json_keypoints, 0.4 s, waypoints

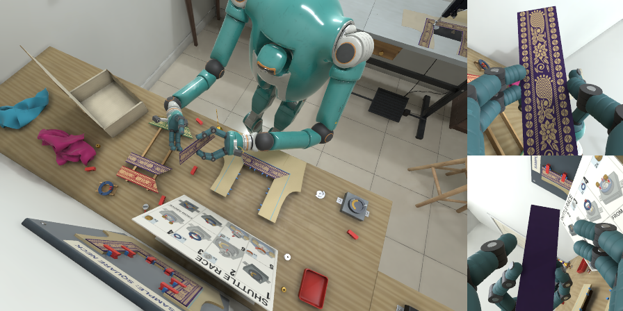R 630 -12 211, 46 82 35, 57 3 -82, 56, tips 0 -37 145, 12 36 146, -12 37 147. L 592 55 207, 77 -61 19, -49 -38 79, 41, tips 0 30 145, 12 -27 146, -12 -30 147. Base. Camera 762 365 858, -30 -28 -91, -68 74 0
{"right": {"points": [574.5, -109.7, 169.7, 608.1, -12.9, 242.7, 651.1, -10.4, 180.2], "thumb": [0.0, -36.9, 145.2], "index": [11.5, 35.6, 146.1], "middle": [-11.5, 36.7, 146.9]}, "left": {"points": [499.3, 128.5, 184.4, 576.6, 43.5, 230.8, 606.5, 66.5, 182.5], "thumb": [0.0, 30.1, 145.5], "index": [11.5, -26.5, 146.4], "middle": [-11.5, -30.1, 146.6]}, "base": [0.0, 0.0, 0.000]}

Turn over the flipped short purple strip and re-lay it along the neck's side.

{"right": {"points": [574.7, -113.5, 169.0, 608.2, -16.7, 242.1, 651.2, -14.1, 179.5], "thumb": [0.0, -37.2, 145.2], "middle": [-11.5, 36.6, 146.9]}, "left": {"points": [476.0, 192.4, 329.8, 565.5, 109.1, 327.8, 579.2, 137.6, 293.9], "thumb": [0.0, 26.7, 144.9], "index": [11.5, -27.2, 146.1], "middle": [-11.5, -25.9, 145.9]}}
